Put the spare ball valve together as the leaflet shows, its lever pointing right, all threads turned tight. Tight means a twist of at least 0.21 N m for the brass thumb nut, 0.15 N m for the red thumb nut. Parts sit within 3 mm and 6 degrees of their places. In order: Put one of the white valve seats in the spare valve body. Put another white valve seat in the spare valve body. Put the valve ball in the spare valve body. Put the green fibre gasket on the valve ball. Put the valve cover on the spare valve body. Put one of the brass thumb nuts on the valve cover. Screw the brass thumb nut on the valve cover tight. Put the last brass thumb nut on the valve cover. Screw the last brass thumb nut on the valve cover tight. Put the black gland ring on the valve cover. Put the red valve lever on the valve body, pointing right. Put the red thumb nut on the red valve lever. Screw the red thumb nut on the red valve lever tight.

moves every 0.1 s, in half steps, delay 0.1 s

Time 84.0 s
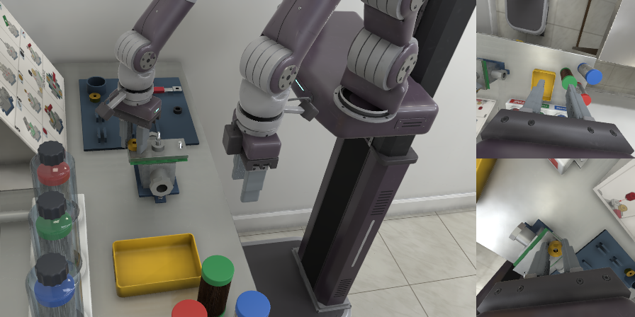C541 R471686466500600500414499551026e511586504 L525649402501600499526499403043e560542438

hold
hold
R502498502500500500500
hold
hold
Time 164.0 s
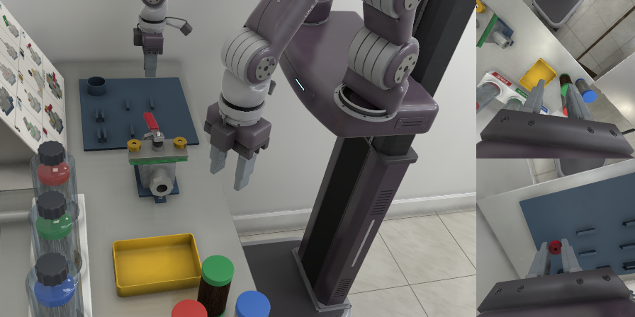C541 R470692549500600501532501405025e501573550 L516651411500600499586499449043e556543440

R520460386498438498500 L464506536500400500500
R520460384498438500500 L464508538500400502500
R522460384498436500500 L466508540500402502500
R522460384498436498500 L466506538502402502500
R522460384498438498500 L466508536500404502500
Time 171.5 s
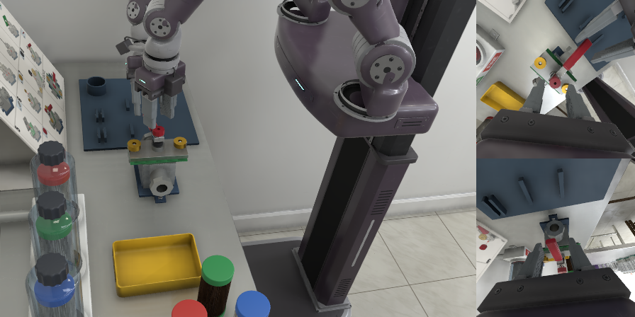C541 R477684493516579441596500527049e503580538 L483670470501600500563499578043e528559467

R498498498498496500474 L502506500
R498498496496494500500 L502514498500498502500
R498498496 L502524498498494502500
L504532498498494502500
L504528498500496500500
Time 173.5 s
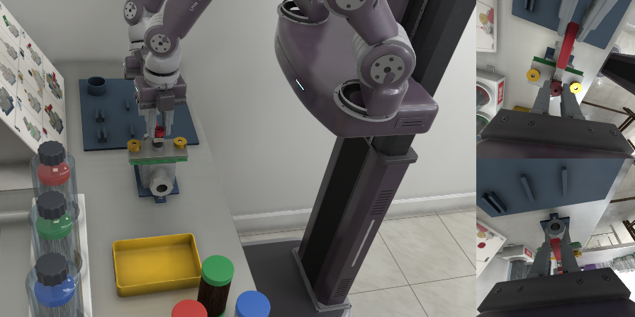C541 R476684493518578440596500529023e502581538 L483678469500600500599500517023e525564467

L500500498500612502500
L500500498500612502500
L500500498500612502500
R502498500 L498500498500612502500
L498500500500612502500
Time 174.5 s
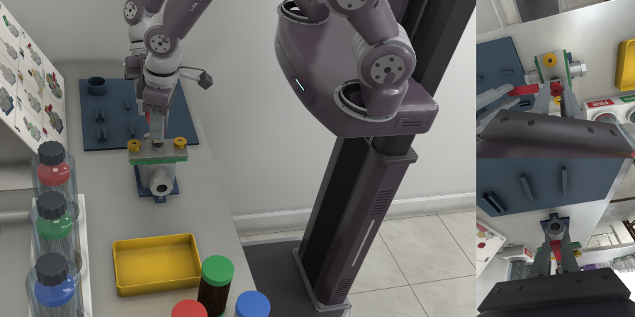C541 R476684493518578440596500529023e502581538 L483679469500600499465499406023e525564467

L500500500500612500500
L500500500500612500500
L500500500502612500500
L500500500502612502500
L500500500500612502500
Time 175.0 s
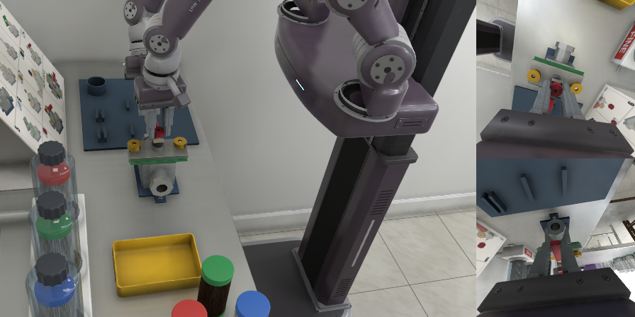C541 R476684493518578440596500529023e502581538 L483679469500600500400500493023e525565467

L500500500500612502500
L500500500500612502500
L500500500500612502500
L500500500500614500500
L500500500500612500500
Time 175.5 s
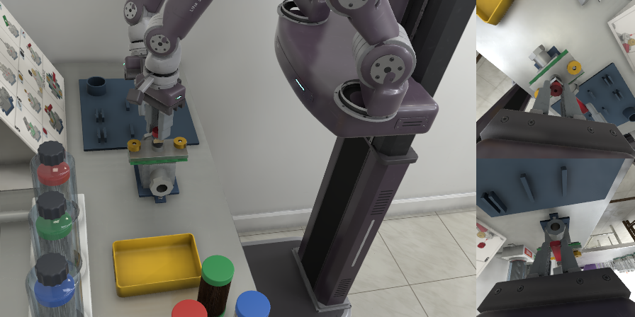C541 R476684493518578440596500529023e502581538 L483679469500600499444501583023e525565467

L500500500500604502500
L500500500500566502500
L500500500500524500500
hold
hold
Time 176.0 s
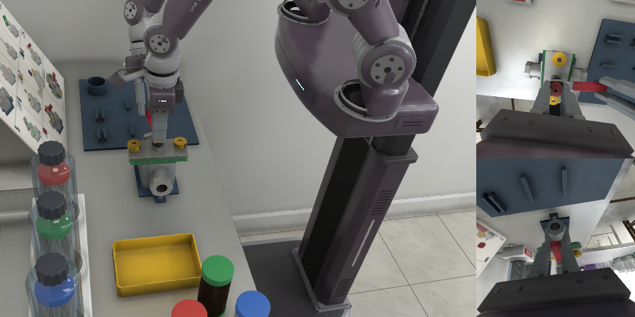C541 R476684493518578440596500529023e502581538 L483679469500600499481501598023e525565467

L502498500500500500500
hold
hold
hold
L502498500500500500510
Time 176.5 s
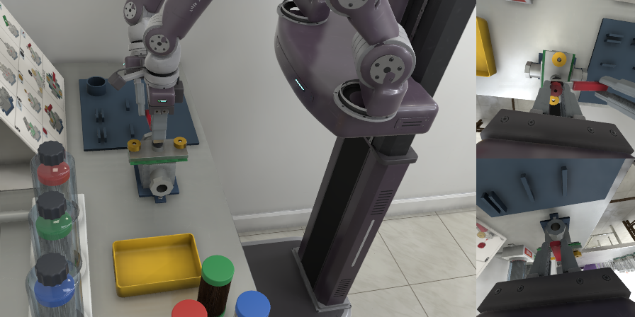C541 R476684493518578440596500529023e502581538 L483679469500600499481501598023e525565467

hold
hold
hold
L502500500500496500500
L502500500500462502500
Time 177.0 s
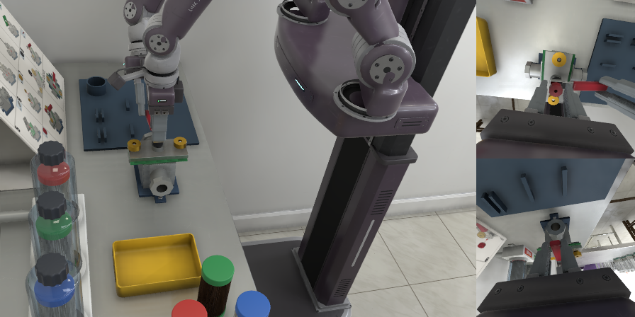C541 R476684493518578440596500529023e502581538 L483679469500600499477501597033e525565467

L502500500500418502500
L502498500500392502500
L502498500500388500500
L502498500500386500500
L502500500500386500500
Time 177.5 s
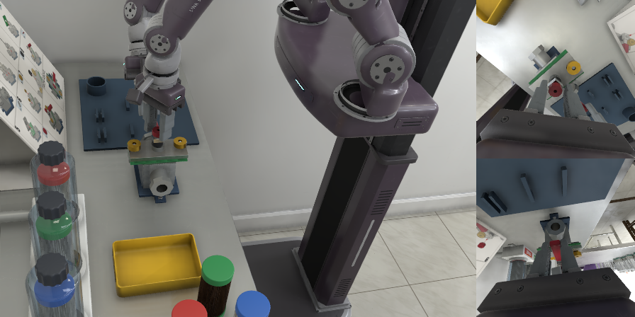C541 R476684493518578440596500529023e502581538 L483679469500600500410500543033e525565467

L502498500500386500500
L502498500500388500500
L502498500500388500500
L502498500500386500500
L502498500500386500500
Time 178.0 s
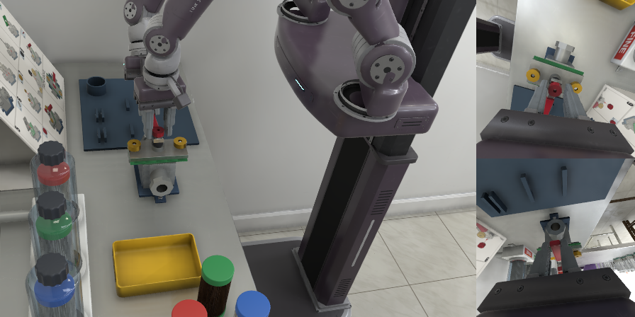C541 R476684493518578440596500529023e502581538 L483679469500600500418500443033e525565467

L502498500500388500500
L502498500500388500500
L502500500500386500500
L502500500500386500500
L502498500500386500500
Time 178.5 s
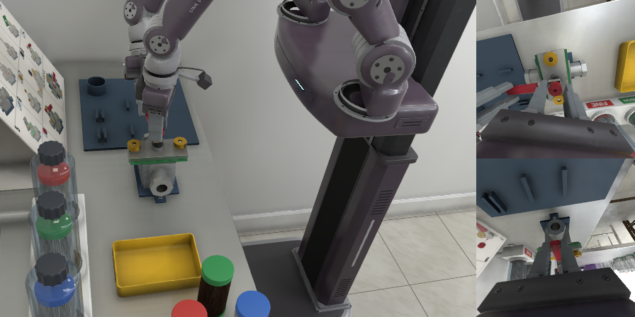C541 R476684493518578440596500529023e502581538 L483679469500600500509500400033e525565466

L504498500500386500500
L504498500500388500500
L502498500500388500500
L502498500500386500500
L502498500500386500500
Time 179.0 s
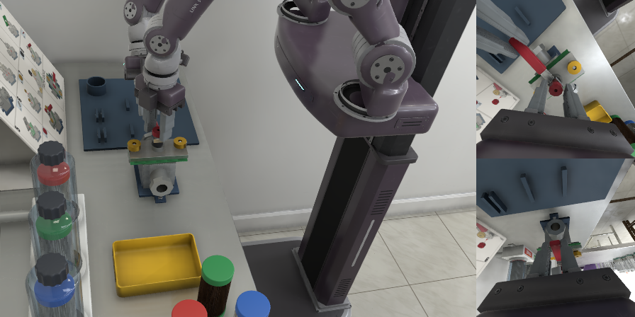C541 R476684493518578440596500529023e502581538 L483679469500600500591500460033e525565466

L502498500498388502500
L502498500498388500500
L502498500500386500500
L502498500500386502500
L502498500500390502500
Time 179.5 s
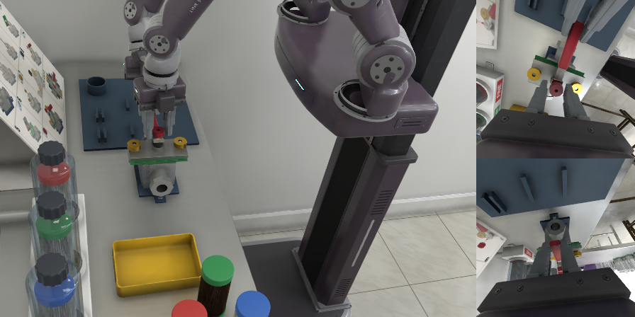C541 R476684493518578440596500529023e502581538 L483679469500600500574501568033e525565467

L502498500500426500500
L502498500500472500467
L502500500500532500500
L502500500500584500500
L502500500500608500500
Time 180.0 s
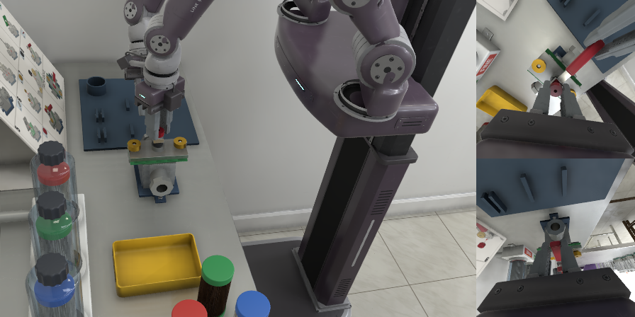C541 R476684493518578440596500529023e502581538 L483679469500600500578500563023e525565467

L502500500500612500500
L502500500500614500500
L502500500500614500500
L502500500500614500500
L500500500500614500500
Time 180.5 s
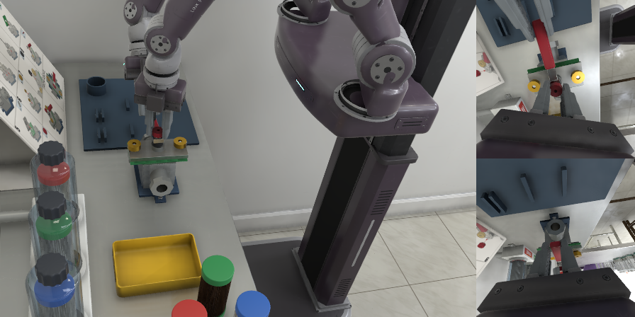C541 R476684493518578440596500529023e502581538 L483679469500600500589500454023e526565467

L500500498500614500500
L500500498500612500500
L500500500500612500500
L500500500500614502500
L500500500500614502500
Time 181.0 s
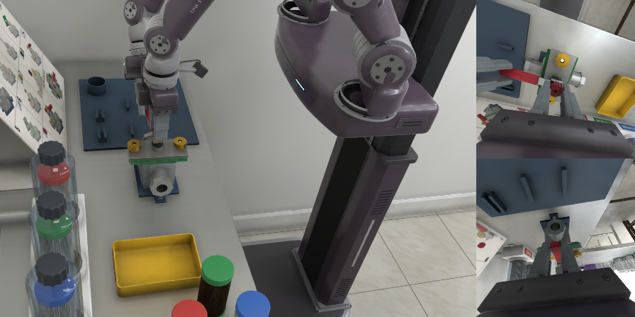C541 R476684493518578440596500529023e502581538 L483679469500600500514500401023e525565466

L500500500500614502500
L500500500500614502500
L500500500500612502500
L500500500498612502500
L500500500500614502500
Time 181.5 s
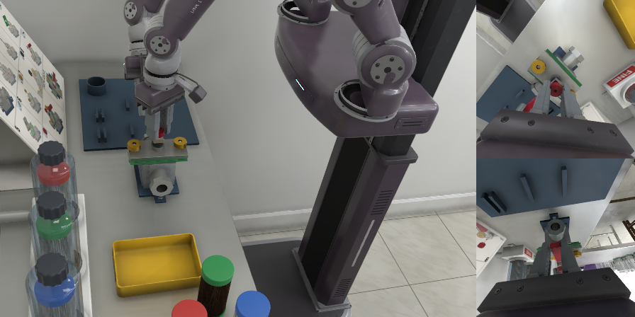C541 R476684493518578440596500529023e502581538 L483679469500600500421500439023e526565467

L500500500500614502500
L500500500500614502500
L500500500500614502500
L500500500500612502500
L500500500500612502500
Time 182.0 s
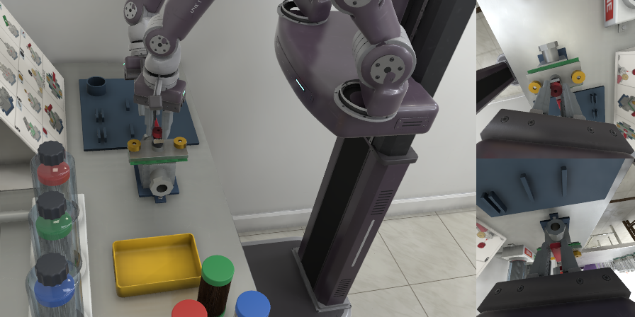C541 R476684493518578440596500529023e502581538 L483679469500600500413501549023e526566467

L500500500500614502500
L500500500500614502500
L500500500500610502500
L500500500500576502500
hold
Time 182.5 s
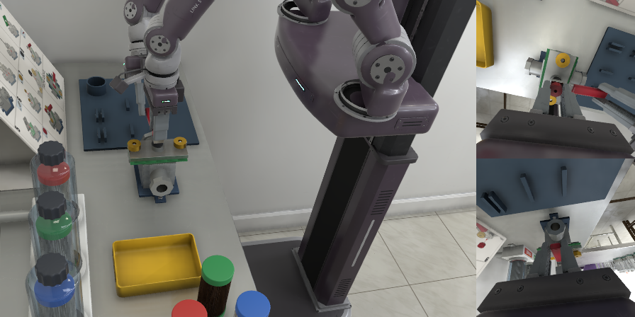C541 R476684493518578440596500529023e502581538 L483679469500600499479501598023e526566467

L500500500502506500500
Le492494500
hold
hold
L502500500500498502510
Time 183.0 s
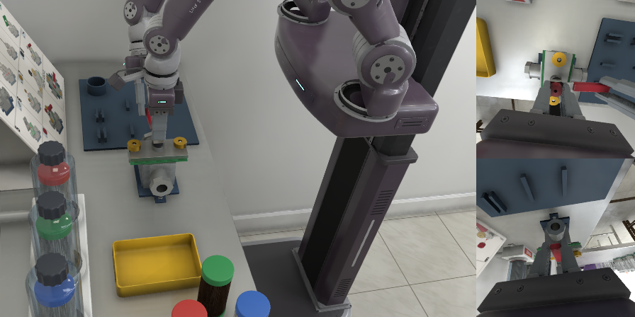C541 R476684493518578440596500529023e502581538 L483679469500600500482500598024e525565467

hold
L502500500500496500500
L502498500500462500500
L502498500500418502500
L502498500500392502500
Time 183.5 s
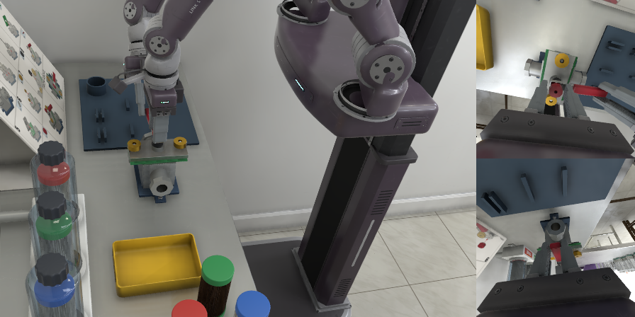C541 R476684493518578440596500529023e502581538 L483679469499600500444500583033e525565467

L502498500500388500500
L502498500500388500500
L502498500500386500500
L502498500500386500500
L502498500500386500500
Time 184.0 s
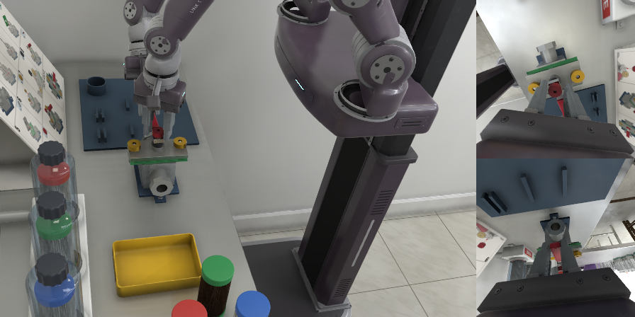C541 R476684493518578440596500529023e502581538 L483679469500600500400500503033e525565467

L502498500500386500500
L502498500500388500500
L504498500500388500500
L504500500500386500500
L502500500500386500500
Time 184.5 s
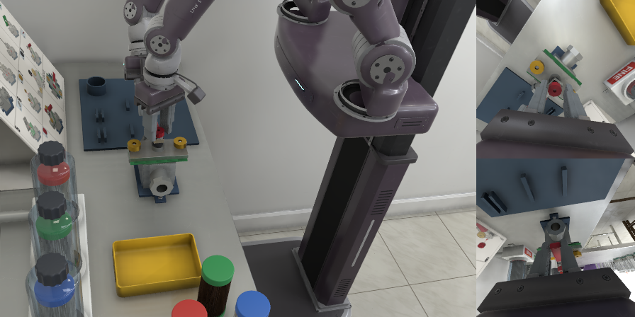C541 R476684493518578440596500529023e502581538 L483679469500600500449499414033e525565467

L502498500500388500500
L502498500500388500500
L502498500500386500500
L502498500500386500500
L502498500500386502500
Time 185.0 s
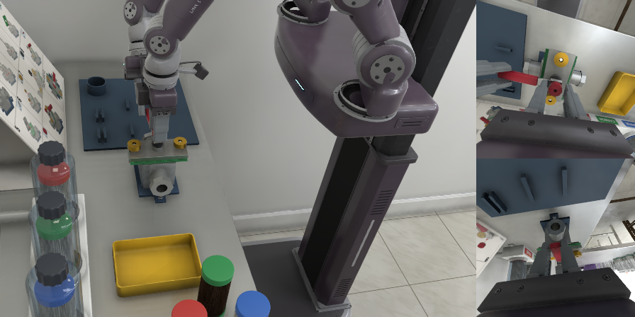C541 R476684493518578440596500529023e502581538 L483679469500600499558500419033e525565467

L502498500500388502500
L502498502500388500500
L502498500500386500500
L502498500500386500500
L502498500500388502500
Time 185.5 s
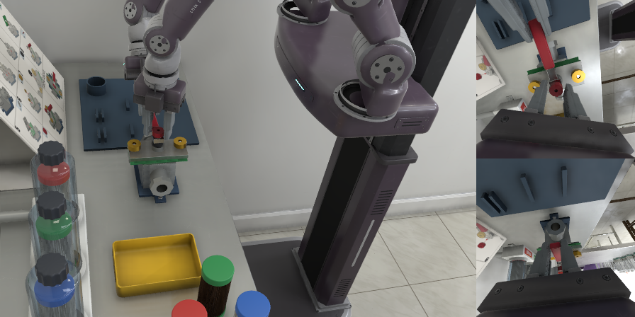C541 R476684493518578440596500529023e502581538 L483679469500600500599500511033e526565467

L502500500500388502500
L504500500500386500500
L502498500500390500500
L502498500500426500500
L502498500500472500467
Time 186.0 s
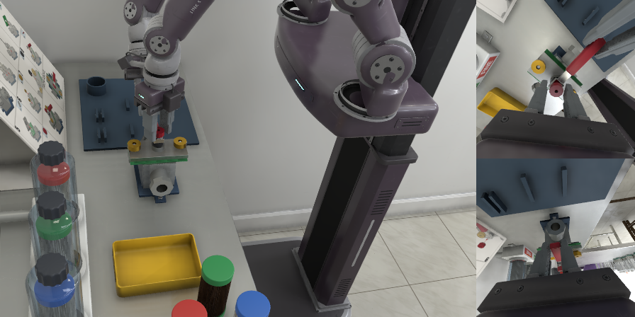C541 R476684493518578440596500529023e502581538 L483679469500600500557500582033e526566467

L502498500500532500500
L502498500500582500500
L502498500500608500500
L502498500500614500500
L502498500500614500500
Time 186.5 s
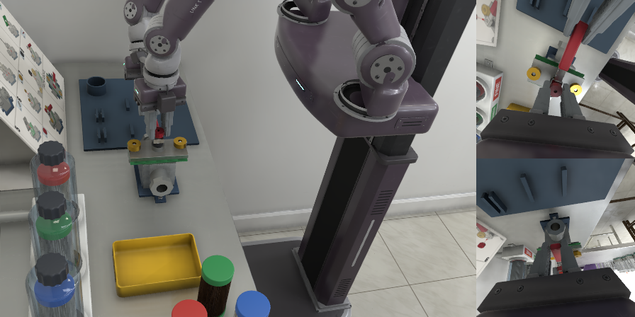C541 R476684493518578440596500529023e502581538 L483679469500600499597500525023e526566467

L502498500500612500500
L500498498500612500500
L500498498500614500500
L500498498500614500500
L500498500500612500500
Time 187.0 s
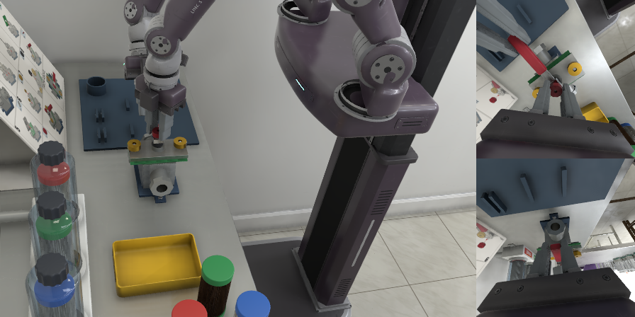C541 R476684493518578440596500529023e502581538 L483679469500600500562500421023e526566467

L500498500500612500500
L500498500500612500500
L500498500500614500500
L500498500500614502500
L500500500500612502500
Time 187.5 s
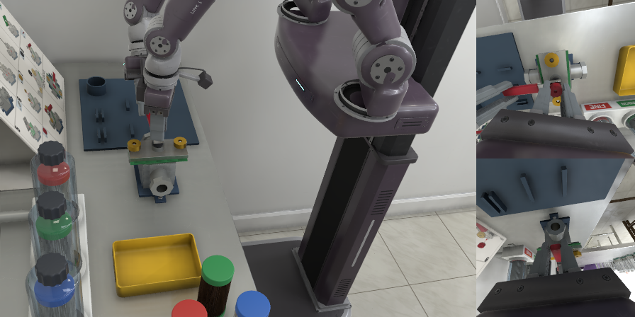C541 R476684493518578440596500529023e502581538 L483679469500600500472500404023e526566466

L500500500500612500500
L500500500500614500500
L500500500500614502500
L500500500500612502500
L500500500500612502500
